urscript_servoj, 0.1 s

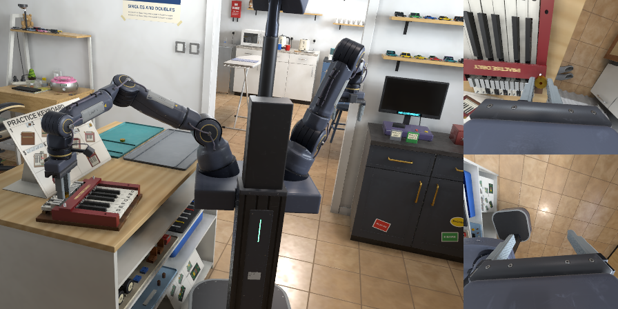R joints 32 -9 2 104 -18 76 -27, 285 -425 1109, 0 0 -100, 0 -100 0, 110. L joints 102 45 -61 64 57 82 106, -270 635 958, 0 0 -100, -99 15 0, 24. Torso joints 535. Base. Camera -1402 216 1544, 93 -8 -35, -5 -100 8
servoj([0.5562, -0.1550, 0.0351, 1.8108, -0.3059, 1.3191, -0.4689]) # right
rq_move(0) # right
servoj([1.7813, 0.7912, -1.0650, 1.1119, 0.9892, 1.4230, 1.8562]) # left
rq_move(198) # left
set_torso([0.535])
set_base([0.000, 0.000, 0.0000])

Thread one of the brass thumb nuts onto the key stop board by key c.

servoj([1.7784, 0.8022, -1.0625, 1.1090, 0.9869, 1.4179, 1.8619]) # left
rq_move(254) # left
set_base([0.000, 0.000, -0.0001])
